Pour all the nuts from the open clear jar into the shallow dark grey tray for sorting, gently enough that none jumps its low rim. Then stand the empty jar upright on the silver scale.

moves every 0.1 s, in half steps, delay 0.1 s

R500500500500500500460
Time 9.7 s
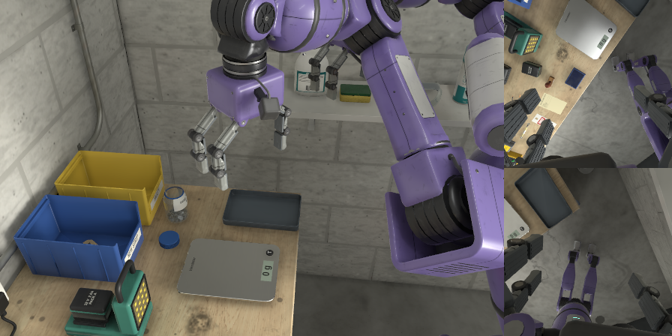C536 R553624495500600500580500560128e631579522 L496612403500600500580500560128e554574460

R500518500503498503460
R497544499505494509460
R491572499510488516500
R483592495514484523460e516526522
R471596489516482526466e509524518
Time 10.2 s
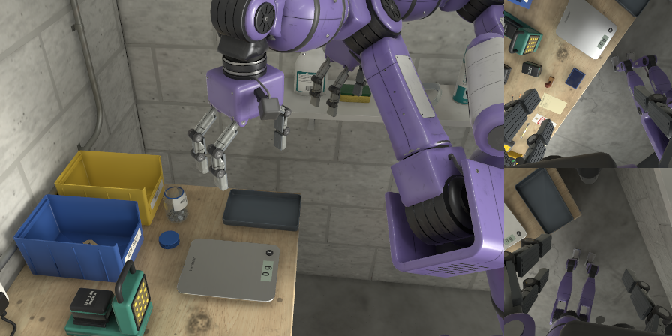C536 R552635495491599506576503565102e633582525 L496612403500600500580500560128e554574460

R459592485516482526500
R446584479518482526500
R436578476518480526500
R426566471516480528500
R419558469516482528500e439524490
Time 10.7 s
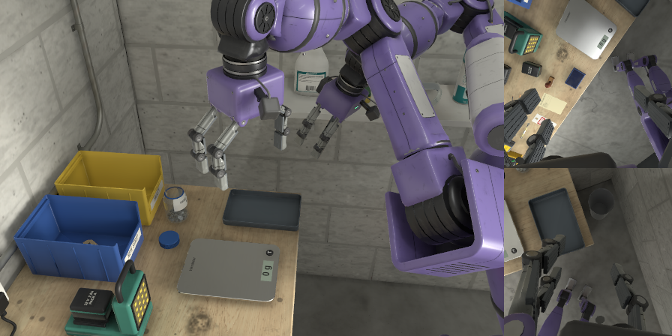C536 R538659490465592517561508579078e629590528 L496612403500600500580500560128e554574460

R412550467516482526500e429522480
R407542465518482526500
R403536466516482526500
R399530468515482524500
R400526470515484524500
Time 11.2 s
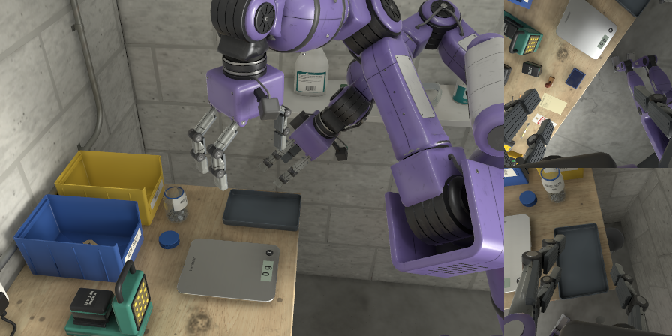C536 R513672480441578522545509589078e610598523 L496612403500600500580500560128e554574460

R398522470515484524500
R397524473515484524500e437540465
R396524477515484524500e441544464
R403524483514486523500e450554471
R410526491514488521500
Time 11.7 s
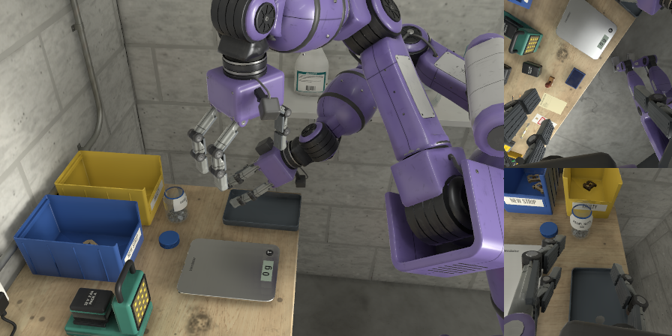C536 R486679472423560521529504596078e592610514 L496612403500600500580500560128e554574460

R427522496510490518500
R449522501507492513500
R472512506
hold
R497498503501500502500
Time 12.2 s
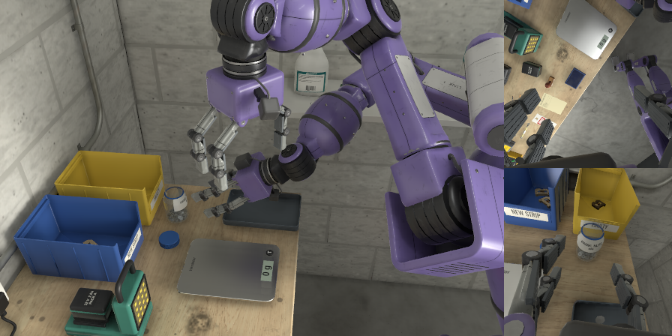C536 R472684471416551519522500598078e584621509 L496612403500600500580500560128e554574460

hold
hold
R483510506
R457526511
R438538516
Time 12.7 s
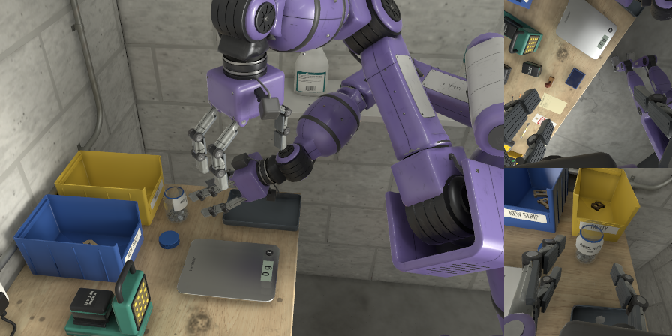C536 R469686472416550519522500598078e583622509 L496611403500600500580500560128e554574460

R429542516
R434538517
R448530514
R463522509
R474516505
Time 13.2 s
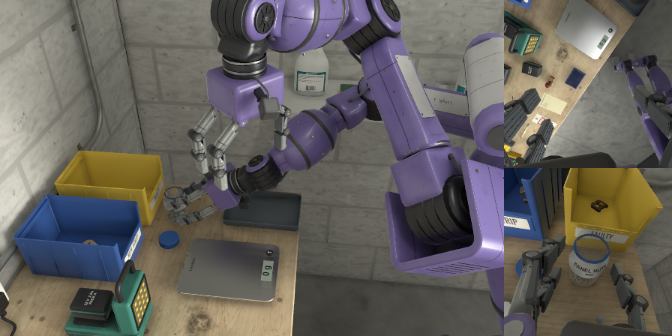C536 R452695476416550519522500597078e575633499 L496612403500600500580500560128e554574460

R484508503
hold
R499500503
R501500502500500500477
hold
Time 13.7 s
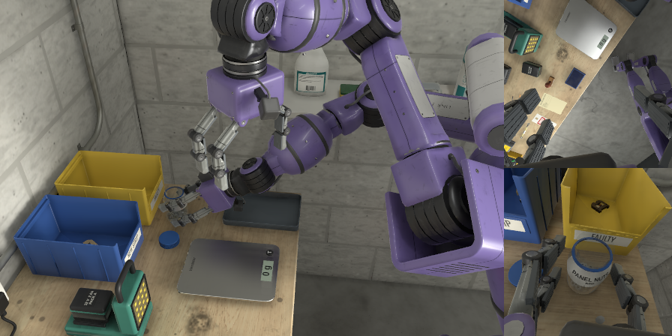C536 R449697477416550519522500598078e574636495 L496612403500600500580500560128e554574460

R500500500
hold
hold
hold
hold
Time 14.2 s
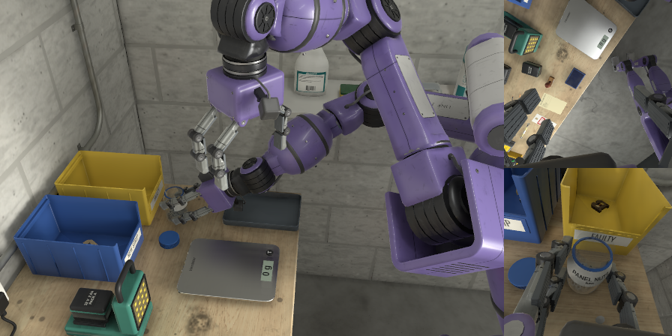C536 R449697477416550519522500598058e574636496 L496612403500600500580500560128e554574460

hold
R500500500500500500495
R500496500
R502480499
R508464497498500501500
R520462495487494498500
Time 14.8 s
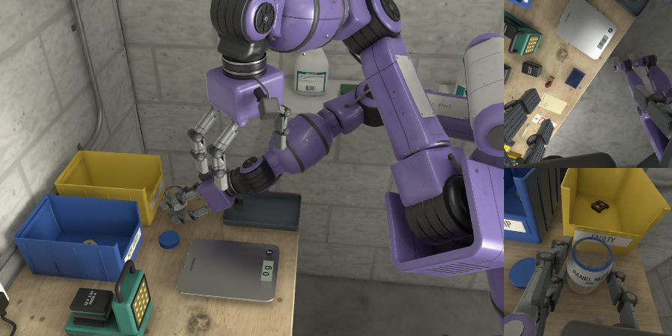C536 R449696477416550519522500598058e574634496 L496612403500600500580500560128e554574460

R529466492474490499500
R535472492470488498500
R542480487469486496500 L501500502
R548486485467486497500
R554490485468486499500
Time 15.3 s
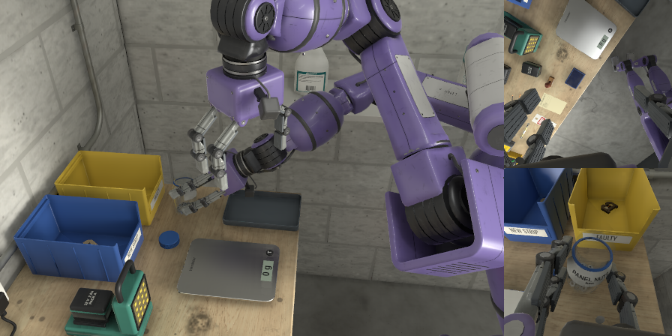C536 R457687475416554500514521597058e582627508 L496612403500600500580500560128e554574460

R560496483468488499500
R565498481467488497500
R571502479467486497500
R576504480467486497500
R581506478467486497500
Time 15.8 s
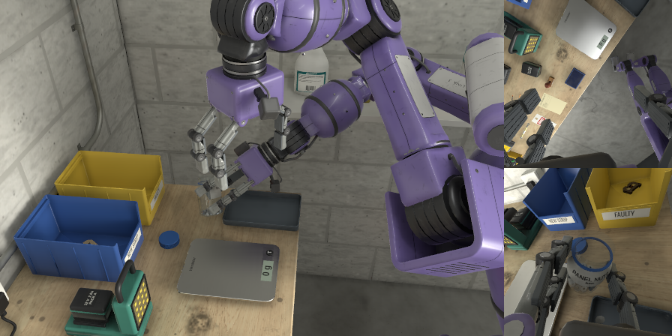C536 R474686470419552473503549587058e596627522 L496612403500600500580500560128e554574460

R588506478467486497500
R591506476467486497500
R593508476469486496500
R589508475471488495500
R575506478475490496500
